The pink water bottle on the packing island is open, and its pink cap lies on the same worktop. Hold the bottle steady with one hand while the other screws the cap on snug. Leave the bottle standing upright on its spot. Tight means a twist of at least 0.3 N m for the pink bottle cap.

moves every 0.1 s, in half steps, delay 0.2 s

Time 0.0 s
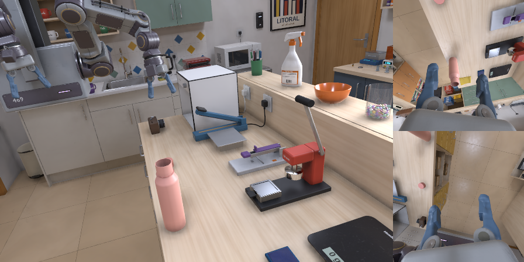C524 R375537436513599499426509434072e311479442 L463560472512597480596483478072e407482466

hold
B500502500
B499508500
B498517499
B498526498
B497534498
B497541498
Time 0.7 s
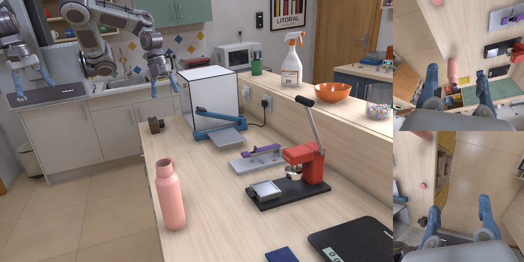C524 R379537437513599499426509434072e313479443 L467560474512597480596483478072e410482468

B496548498
B495554497
B495559497
B495564497
B494567496
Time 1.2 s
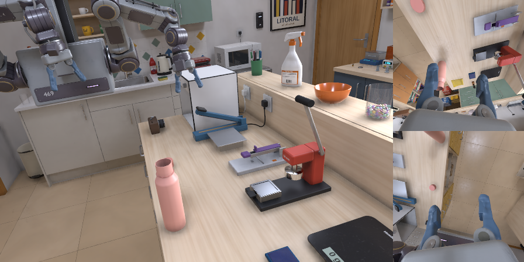C524 R402537446513599499425509434072e334479451 L490560481512597480596483477072e431482475

B494570496
B494571496
B494572496
B494572496
B494570497
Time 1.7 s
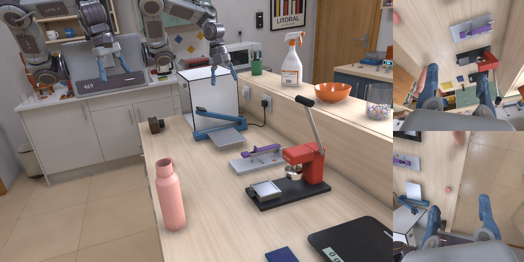C524 R435537458513599499424509435072e367479464 L524560492512597479595483475072e465482486

B494567497
B494564497
B495559497
B495554497
B496548497
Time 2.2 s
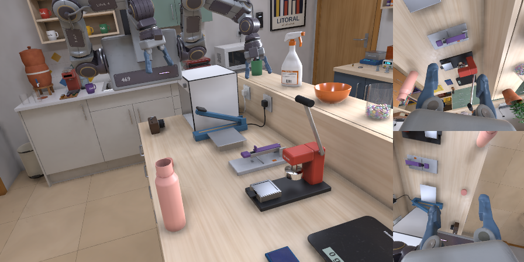C524 R469537469513599499424509436072e401479477 L558560502512597479595483474072e499482498

B496541498
B497533498
B498525498
B499518499
B499509500
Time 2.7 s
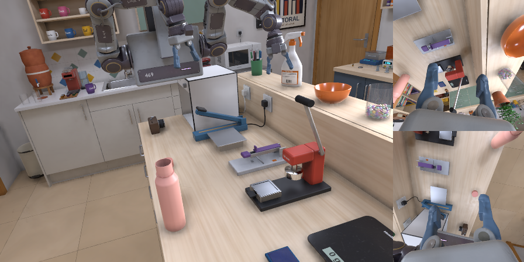C524 R489537476513599498423509437072e424479485 L579560509511597479595483473072e522482505

hold
hold
hold
hold
hold
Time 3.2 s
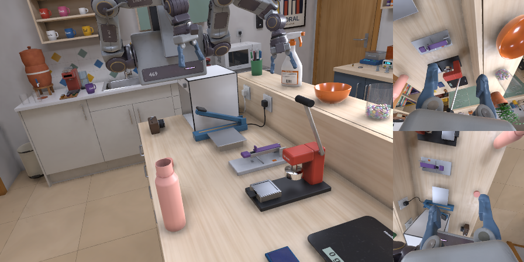C524 R492537477513599498423509437072e428479486 L582560509511597479595483473072e526482506

R485516489494488500500 L497510481498518499500
R469532480487472499500 L495522461494540498500
R449556467479452498500 L485536433492564494500
R438574463472436499500 L473548415487582490500
R432586465468426499500 L456554403481592488500
R434592472465420500500 L441558399478596484500e504524480
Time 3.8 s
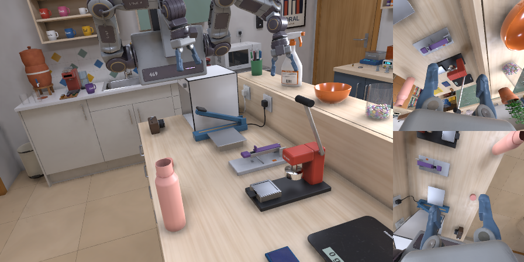C524 R489541475514599495431506428072e424480484 L581563505509597476589482459072e528483505

R441594481464416502500 L425560399477596484500e494524478
R446596488465414505500 L414560401474594480500e488520482
R453598498465412507500 L403558405473590478500e484520482
R458598506466412509500 L397556411471584477500e482516486
R463598515467412512500 L391554415471580477500e489508491
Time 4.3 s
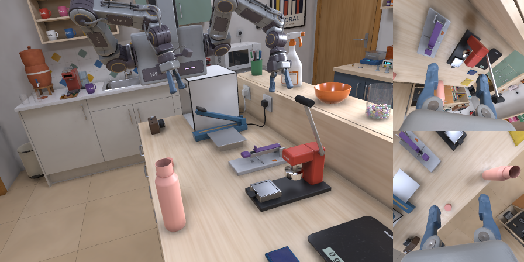C524 R477559469520596481478486404072e412485478 L570574485498592462546467418072e528488501

R467598523468412515500 L388552420469576476500e499504497
R470598529469410517500 L385548423467574475500e507502499
R472598536471408518500 L381546426466572473500e505510493
R474596541472408521500 L378544429464568472500e504518486
R474596546475408522500 L375544430462566471500e500528480
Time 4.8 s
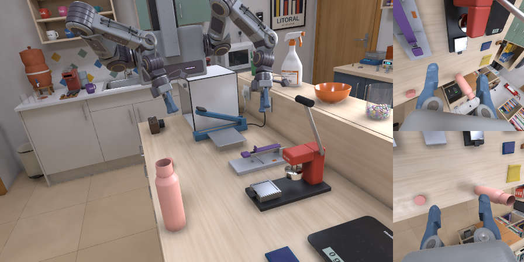C524 R469578471526593474537465414072e411493472 L550585469487585448492447415072e526490499

R476594551476408525500 L374542434460564470500e495538476
R475594554478410526500 L373542436459564469500e498544473
R475592559481410529500 L372538437456562466500e501550472
R472590560483410530500 L372538439452562465500e498558469
R472588560489410530500 L372536439449560461500e498566469
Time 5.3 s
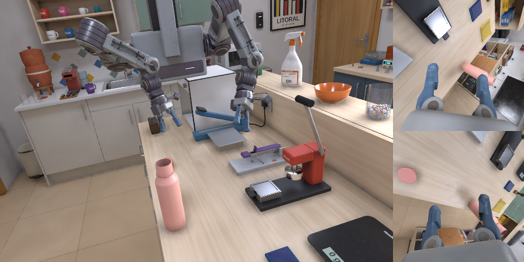C524 R464598480528592475584463460072e419505465 L526594455477574437447436444072e526496495

R470586561493412532500 L369536440446560458500e498576469
R468584560498414532500 L370536443443558456500e495586470
R466582560499416532500 L374534444440556453500e492594473
R463580556504418532500 L379532447436554451500e481600477
R462576554508420532500 L385530447435550449500e479600483
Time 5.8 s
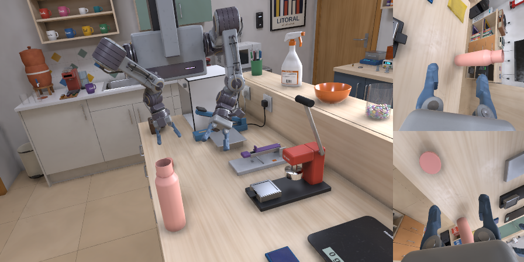C524 R459615492522596483596481519072e429521463 L501602443466559427417444494072e526509489

R465568546512428529500 L401526452439544450500e474594489
R469560537512436527500 L416522458443538454500
R478548527511452520500 L439516465455528463500e483570499
R484536517509466515500 L457512473466520473500e495554502
R492522509507478509500 L474506480479512483500e506540500
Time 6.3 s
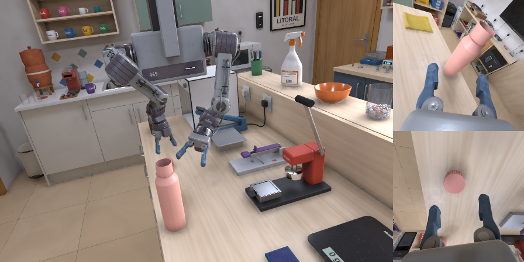C524 R452630502507600495576498565072e435533464 L480608432456540419410481539072e521527486

R496514505 L488506488487508490500e510528502
L494502493493504495500e513518501
L499502497e513512501
Le513506501
hold
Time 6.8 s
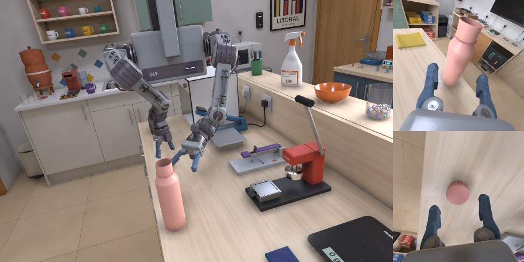C524 R450635504501600500565500576072e437537465 L474610428453533418413499549072e521535486

hold
hold
hold
R499516497 L490508483
R499532497499500502500 L478514465
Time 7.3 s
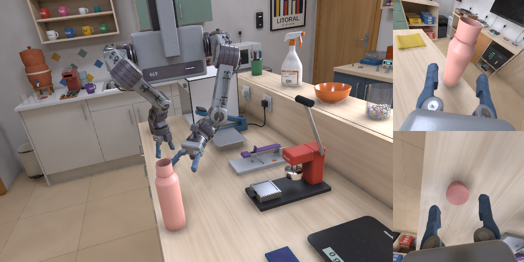C524 R450635504500600500565500576072e437537465 L474610428453532418413500550072e523536486

R499550497 L464522446
R499560497 L458526435
R499558497 L460526435e473568519
R498552499 L466524442e474570521
R500540500 L476518455
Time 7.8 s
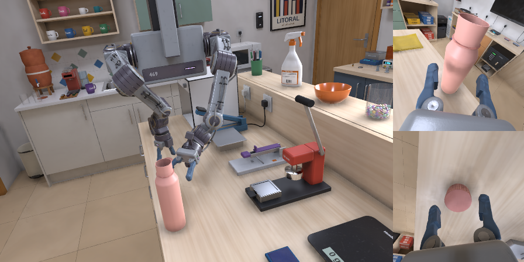C524 R450641504500600500565500576072e437542466 L469613421452532418414500550072e520542487

R500530500 L484514467
R500518500 L490508478
R500510500
L496502494
R500502500
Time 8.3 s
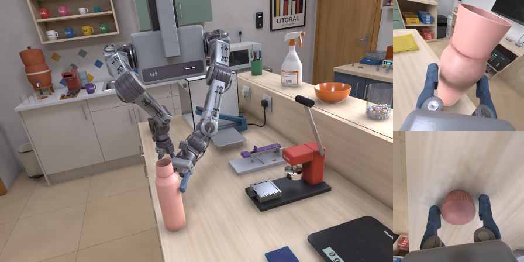C524 R450649503500600500565500576072e437548468 L464616412453532418413500550072e515553491

hold
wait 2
R500500500500500500460 L500500500500500500460
R500500500500500500460 L500500500500500500460
R500500500500500500460 L500500500500500500460
R500500500500500500460 L500500500500500500460
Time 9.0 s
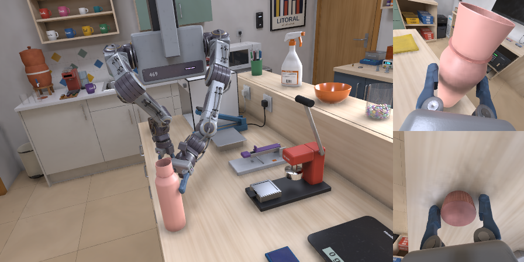C524 R450650504500600500565500576072e437549468 L464616411453532418413500550072e514554491

R500500500500500500460 L500500500500500500490
R500500500500500500490 L500500500500500500490
R500500500500500500490 L500500500500500500490
R500500500500500500490
hold
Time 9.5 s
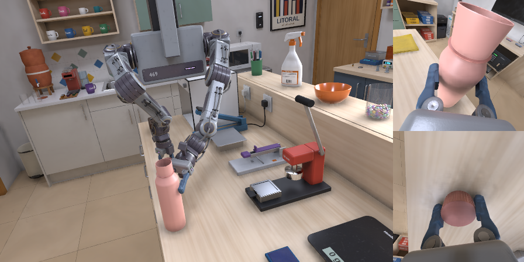C524 R450650504500600500565500576057e437549468 L464616411453532418413500550067e514554491

hold
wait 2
R502476496500492500500
R502450490500484500500
R505416474500472500500e497418481
R505396458500462500500
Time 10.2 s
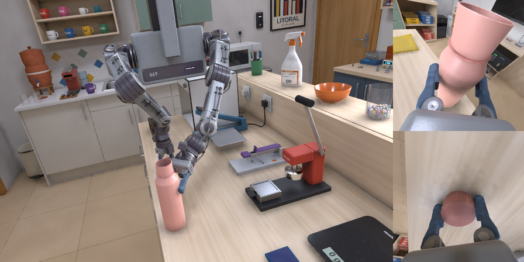C524 R450650504500600500564500577056e437548468 L464616411453532418413500550067e514554491

R507384442502454501500
R509382428500450500500
R511386418500448500500
R512392410500448500500
R513398401500446500500
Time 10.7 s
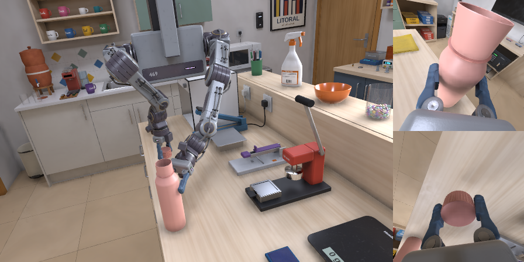C524 R451630495500600500543500590056e435527464 L464616411453532418413500550067e514554491

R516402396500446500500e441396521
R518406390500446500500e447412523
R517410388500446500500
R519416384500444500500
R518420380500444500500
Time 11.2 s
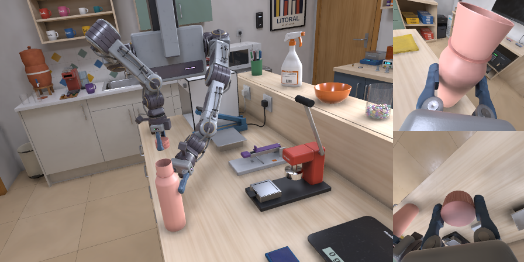C524 R453610476500600500509500600056e425504467 L464616411453532418413500550067e514554491

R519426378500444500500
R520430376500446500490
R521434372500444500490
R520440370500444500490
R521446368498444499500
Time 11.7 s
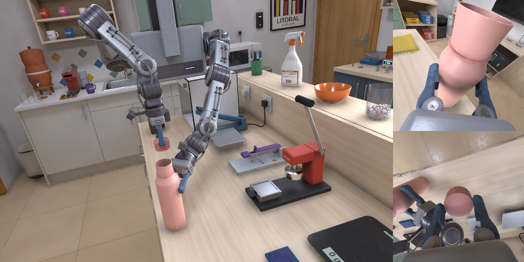C524 R457595453500600500472500596052e422495471 L464616411453532418413500550067e514554491

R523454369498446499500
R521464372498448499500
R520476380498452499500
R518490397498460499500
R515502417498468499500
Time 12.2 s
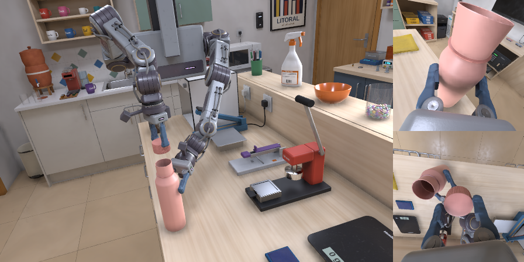C524 R461585427500600501439499579051e431497471 L464616411453532418413500550067e514554491

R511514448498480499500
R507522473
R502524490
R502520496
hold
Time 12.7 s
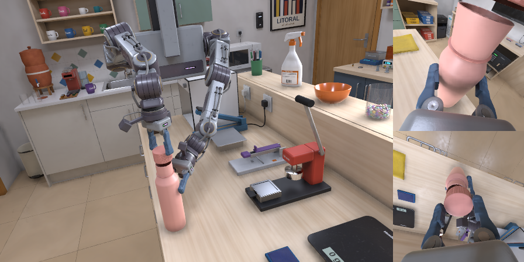C524 R464584412500600501424500565051e438510468 L464616411453532418413500550067e514554491

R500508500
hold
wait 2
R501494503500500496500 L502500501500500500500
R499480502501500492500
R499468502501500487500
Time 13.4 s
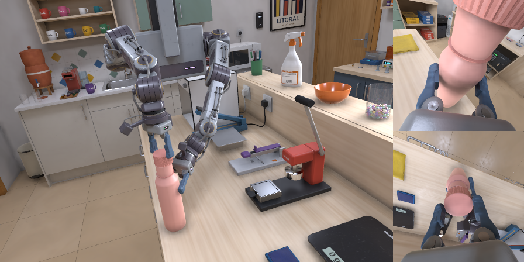C524 R464586412500600500424500565051e439511468 L464616411453532418413500550067e514554491

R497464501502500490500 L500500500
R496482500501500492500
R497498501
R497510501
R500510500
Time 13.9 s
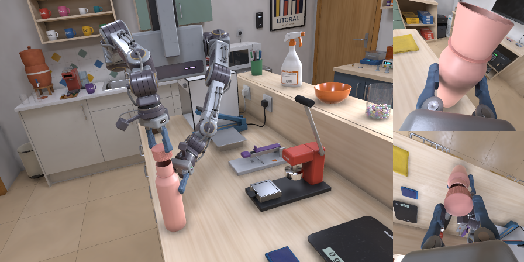C524 R464581412505600501424504565051e435507468 L464616411453532418413500550067e514554491

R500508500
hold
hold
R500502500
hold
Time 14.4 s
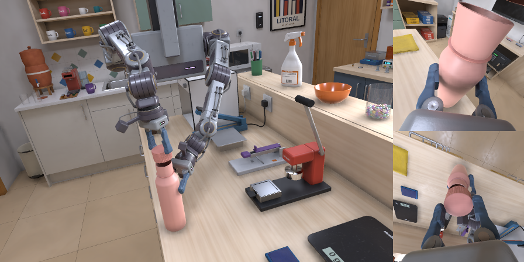C524 R464583412506600501424504565051e434508468 L464616411453532418413500550067e514554491

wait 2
R502510501
R504522502
R506528502
R504528500
R503524499
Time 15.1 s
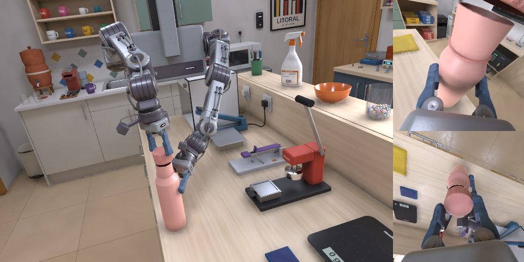C524 R464585412506600501424504565051e435508467 L464616411453532418413500550067e514554491

R502528501
hold
hold
hold
R501512503
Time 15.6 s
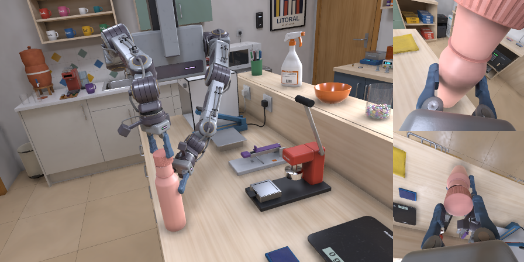C524 R464586412505600501424503565052e436510467 L464616411453533418413500550067e514554491

R501496503
R501478503
R502464501
R500468500
R500488500
